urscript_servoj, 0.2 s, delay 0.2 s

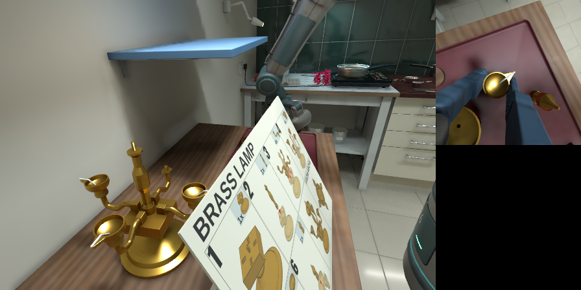R joints 16 51 96 -34 42 -53, 549 -242 29, -16 -34 -93, -91 42 0, 41. Torso joints 253. Base. Camera 300 524 412, 53 -72 -45, -82 -57 -5
servoj([0.2736, 0.8866, 1.6815, -0.5957, 0.7273, -0.9285])
rq_move(140)
set_torso([0.253])
set_base([0.000, 0.000, 0.0000])

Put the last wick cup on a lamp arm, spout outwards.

servoj([0.2274, 0.7150, 1.8230, -0.5800, 0.7032, -1.0266])
rq_move(167)
